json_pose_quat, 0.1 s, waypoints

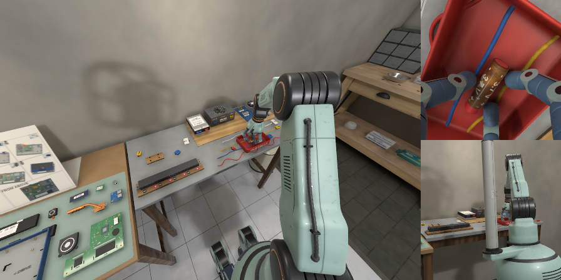R 471 -272 19, -1 -1 -100, 100 5 -1, 35, tips 0 -26 146, 22 13 146, -22 13 146. Camera 50 178 625, 62 -27 -73, -40 -92 0
{"arm": {"position": [0.471, -0.272, 0.019], "rotation": [0.001, 0.688, 0.726, -0.006], "gripper": 0.035, "thumb": [0.000, -0.026, 0.146], "index": [0.022, 0.013, 0.146], "middle": [-0.022, 0.013, 0.146]}}

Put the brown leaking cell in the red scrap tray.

{"arm": {"position": [0.471, -0.272, 0.025], "rotation": [-0.001, 0.685, 0.729, -0.001], "gripper": 0.044, "thumb": [0.000, -0.030, 0.146], "index": [0.026, 0.015, 0.146], "middle": [-0.026, 0.015, 0.146]}}
